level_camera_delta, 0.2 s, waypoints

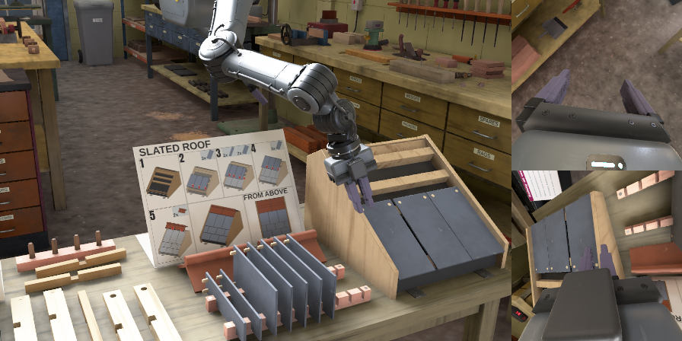R 238 491 1132, 36 93 -1, -90 35 -25, 16. L 63 531 2349, 66 74 -12, -44 25 -86, 94. Base. Camera 671, 0 35 94, 100 -1 0

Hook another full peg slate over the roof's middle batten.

R451501479490498504500 L500500500 B500500500
